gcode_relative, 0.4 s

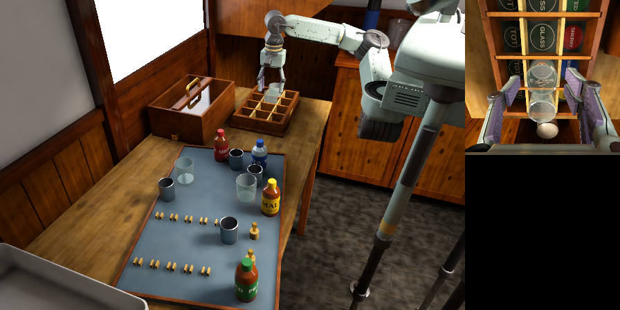R 660 -130 108, 0 0 -100, 98 21 0, 68. Base. Camera 120 952 665, 45 -67 -59, -83 -55 -1

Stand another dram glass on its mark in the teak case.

G91 G1 X-0.6 Y74.0 Z25.0 A0.0 B0.0 C0.0 S67.6
